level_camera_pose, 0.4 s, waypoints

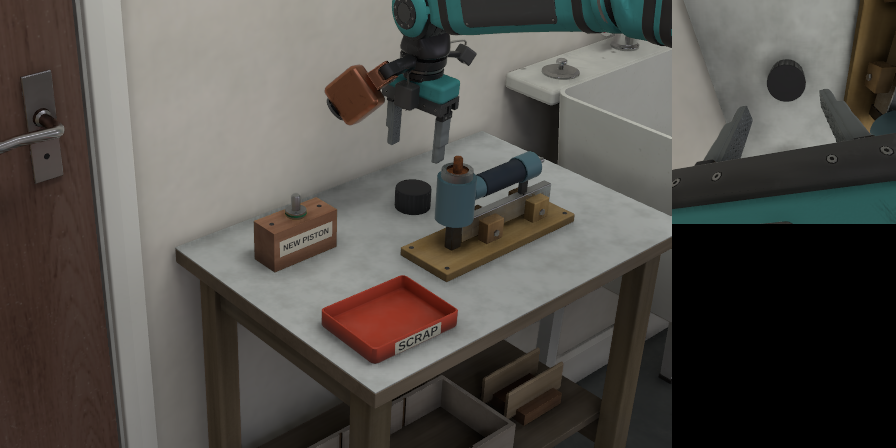R 133 745 1561, -3 100 3, 76 4 -65, 75. Camera 854, 1 49 87, 100 -1 0
R533686640497600503576504435075

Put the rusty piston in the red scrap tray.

R537663630483596524593524471038
